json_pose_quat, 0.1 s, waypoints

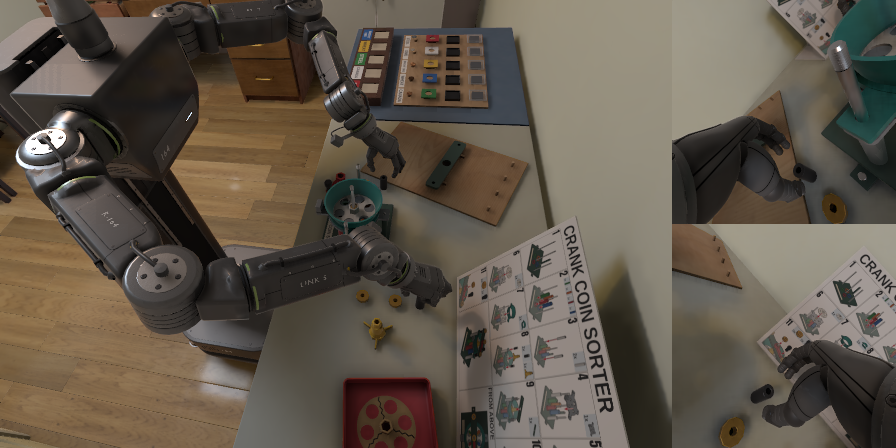R 669 -215 888, 0 0 -100, 98 17 0, 43, tips 13 11 104, 20 67 105, 6 67 105, -8 34 55, -18 33 50. L 559 108 888, 0 0 -100, -99 17 0, 43, tips 13 -11 105, 20 -67 106, 5 -67 106, -8 -34 55, -18 -33 50. Base. Camera 629 -543 1556, -19 57 -80, 98 19 -10
{"right": {"position": [0.669, -0.215, 0.888], "rotation": [0.002, -0.642, -0.766, 0.001], "gripper": 0.043, "thumb": [0.013, 0.011, 0.104], "index": [0.020, 0.067, 0.105], "middle": [0.006, 0.067, 0.105], "ring": [-0.008, 0.034, 0.055], "little": [-0.018, 0.033, 0.050]}, "left": {"position": [0.559, 0.108, 0.888], "rotation": [0.002, 0.644, -0.765, 0.001], "gripper": 0.043, "thumb": [0.013, -0.011, 0.105], "index": [0.020, -0.067, 0.106], "middle": [0.005, -0.067, 0.106], "ring": [-0.008, -0.034, 0.055], "little": [-0.018, -0.033, 0.050]}, "base": [0.000, 0.000, 0.000]}

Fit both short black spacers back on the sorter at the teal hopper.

{"right": {"position": [0.669, -0.213, 0.875], "rotation": [0.001, -0.640, -0.768, 0.000], "gripper": 0.021, "thumb": [0.013, 0.023, 0.104], "index": [0.020, 0.055, 0.105], "middle": [0.005, 0.055, 0.105]}, "left": {"position": [0.558, 0.108, 0.873], "gripper": 0.020, "thumb": [0.013, -0.023, 0.105], "index": [0.020, -0.054, 0.106], "middle": [0.005, -0.054, 0.106], "little": [-0.018, -0.033, 0.049]}}
